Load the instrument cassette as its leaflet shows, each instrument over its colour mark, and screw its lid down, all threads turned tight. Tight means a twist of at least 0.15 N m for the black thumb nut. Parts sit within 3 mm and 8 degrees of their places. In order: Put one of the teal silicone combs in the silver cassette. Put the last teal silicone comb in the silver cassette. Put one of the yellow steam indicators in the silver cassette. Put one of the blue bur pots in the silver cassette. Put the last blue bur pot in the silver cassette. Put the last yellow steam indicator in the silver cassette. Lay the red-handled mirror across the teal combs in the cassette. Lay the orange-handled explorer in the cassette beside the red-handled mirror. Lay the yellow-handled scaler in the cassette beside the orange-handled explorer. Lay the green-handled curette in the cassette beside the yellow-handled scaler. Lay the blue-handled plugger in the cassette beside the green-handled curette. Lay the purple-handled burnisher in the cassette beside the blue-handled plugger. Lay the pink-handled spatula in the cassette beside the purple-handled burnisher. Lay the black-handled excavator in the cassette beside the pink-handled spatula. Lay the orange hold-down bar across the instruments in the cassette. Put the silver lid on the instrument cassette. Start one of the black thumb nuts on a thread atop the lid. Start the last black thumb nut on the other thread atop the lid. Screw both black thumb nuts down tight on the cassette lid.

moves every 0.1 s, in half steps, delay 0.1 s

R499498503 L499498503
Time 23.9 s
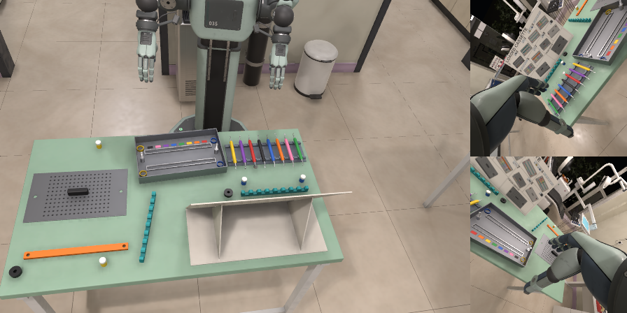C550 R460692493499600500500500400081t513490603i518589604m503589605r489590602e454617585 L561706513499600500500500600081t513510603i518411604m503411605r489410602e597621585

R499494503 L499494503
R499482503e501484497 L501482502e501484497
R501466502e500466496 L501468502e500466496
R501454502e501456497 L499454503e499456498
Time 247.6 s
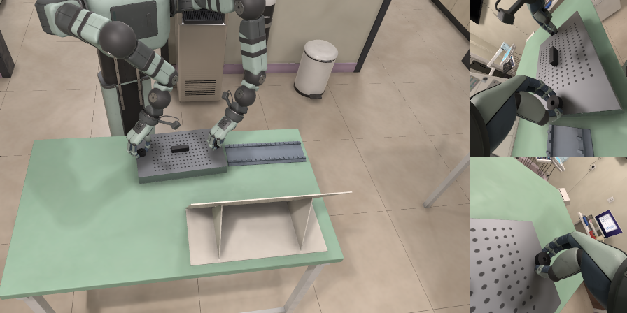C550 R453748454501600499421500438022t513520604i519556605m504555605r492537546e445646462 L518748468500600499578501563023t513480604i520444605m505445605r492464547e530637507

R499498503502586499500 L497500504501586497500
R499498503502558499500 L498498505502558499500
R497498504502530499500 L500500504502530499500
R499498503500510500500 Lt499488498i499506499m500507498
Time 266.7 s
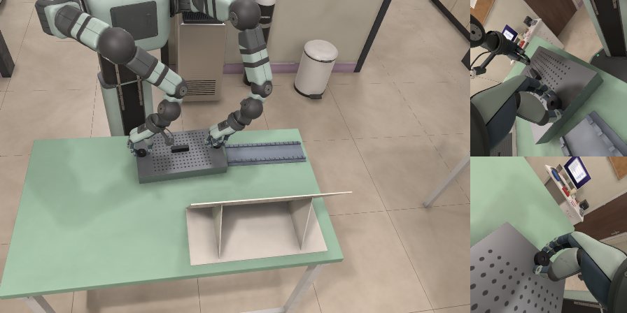C550 R453748454500600500401500485028t514518605i520559606m505558606r491536547e444649460 L518748469500600500599500516028t513481604i520441606m504442606r492463546e528643503

R498498501499424498500t499493499i500509499m500509499 L496498502499424498500t500508500i500492500m501488499r500503505
R496498502500406500500t499495500r500500505 L496498502499406498500t500505500m501493499r500502506
R496498500500396500500t499498500i500502500r501499505e506478515 L496496502500396500500t500502500m501498500r500501505
R496498497499394498500e492494493 L497496499500394500500m500501500r500500504
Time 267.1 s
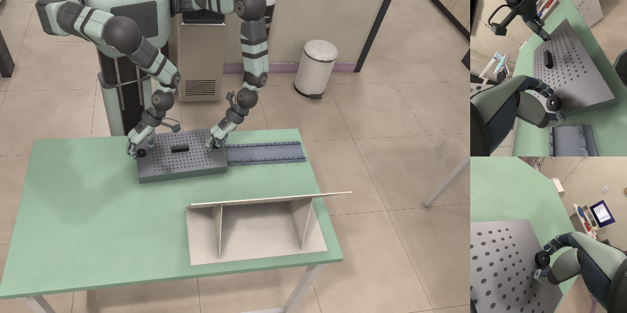C550 R453748454500600500426500433044t513511604i520568605m505567605r491535551e447644465 L518749469500600500573500568044t513489604i520433606m505431605r492466552e531638507

R496500497499394498500r500499503e484494483 L498498496499394498500
R497500499499392498500e473500469 L498500496499394498500
R500498500499400498500r500500501 L497498499499402498500
R498498501499414498500 L496498502500414500500
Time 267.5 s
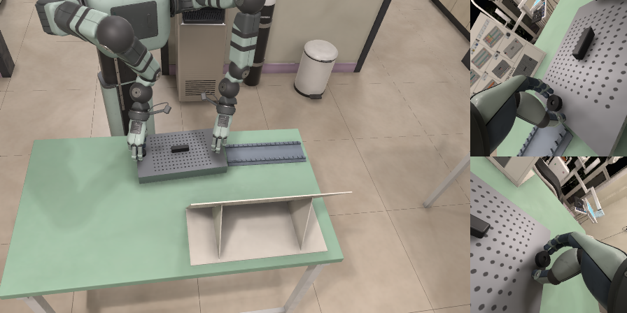C550 R453748454500600500496500400044t513511604i520568605m505568605r491534555e444643462 L518749469500600500503500600044t513489604i520433606m505432605r492466555e530634509

R498498501499424498500 L498498501500424500500
R499500503500432500500e449476463 L500498500499434498500
R499500503500442500500e452468473 L497498499499442498500
R500498500499448498500e449468475 L497498499499448498500
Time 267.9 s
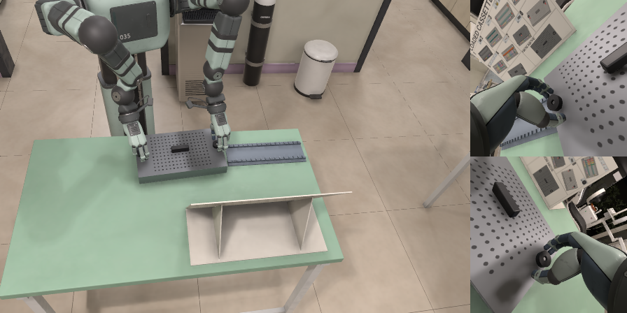C550 R453748454500600500553500415044t513511604i520568605m505568605r492534555e434638454 L518748469500600500447500585044t513489604i520433606m505432605r492466555e515632499

R499498503500450500500e434476464 L500498500499450498500
R501498502500450500500 L501498502502450499500
R501498502502448499500 L498500501502448499500
R501498502501446497500 L498500501500446500500
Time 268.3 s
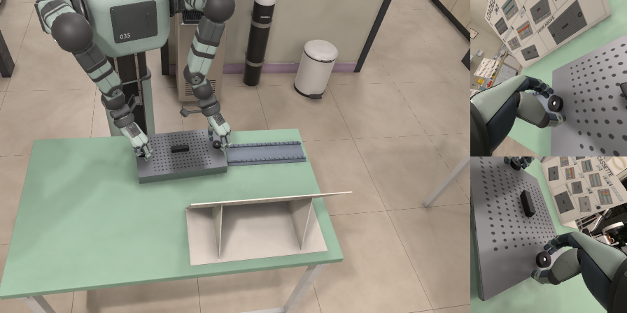C550 R453748454499600500580500440044t513511604i520568605m505568605r492534555e418635446 L518748469500600500420500560044t513489604i520433606m505432605r492466555e506635494

R501498502501444497500 L499500503499446498500
R501498502500436500500 L502500504499438498500
R504498503500416500500 L499500503500418500500
R504498503499400498500 L501498502500402500500
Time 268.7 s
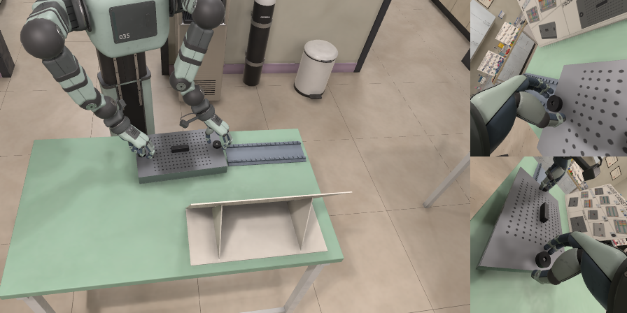C550 R454748454500600500599500485044t513511604i520568605m505568605r492534555e407636442 L518748469501600500401501515044t513489604i520433606m505432605r492466555e501639491

R501500502499392498500 L499500503500394500500
R499500503500390500500 L500500504500394500500
R500500504500390500500 L500500504500394500500
R500500504500402500500 L501500506500402500500
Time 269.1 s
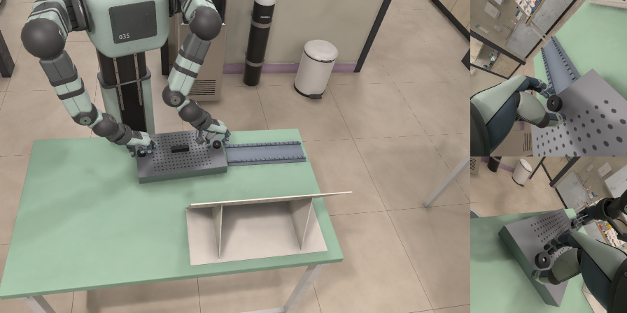C550 R454748454501600499580500560044t513511604i520568605m505568605r492534555e412636443 L517748469501600500420500440044t513489604i520433606m505432605r492466555e501648489

R500498504501426502500 L499500507500426500500e499536494
R498498505501452502500 L498498505500454500500
R496498505500478500500 L497498504500480500500
L499498503500494500500
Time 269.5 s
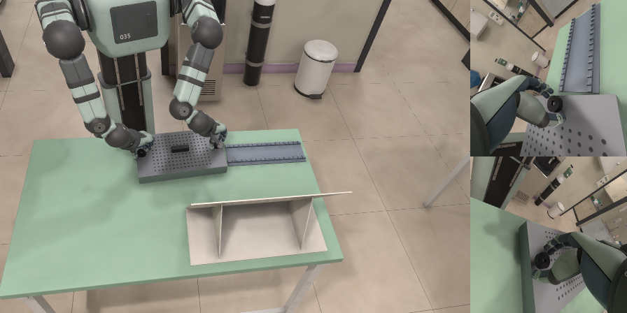C550 R454748454501600500551500586044t513511604i520568605m505568605r492534555e419638446 L517748469501600500449500414044t513489604i520433606m505432605r492466555e501653488

hold
hold
Rt500503500i500497500m500498500 Lt500497500i500503500m500503500
Rt500505500i500495500m500495500 Lt500495500i500505500m500505500
